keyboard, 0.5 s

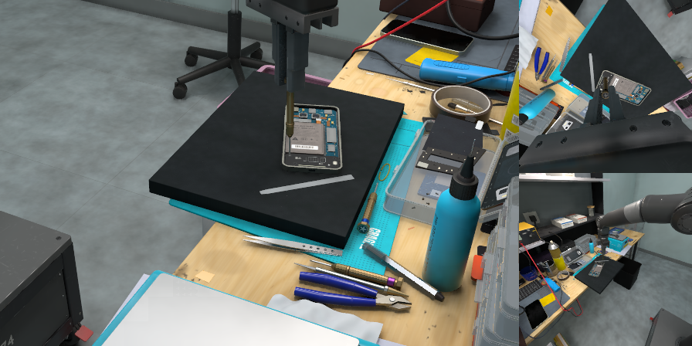R 49 388 756, 5 100 -6, -55 8 83, 13. Camera 532, 2 57 82, 100 -4 0

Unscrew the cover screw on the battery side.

> d4 f2 w8 i4 e20 j2 x2
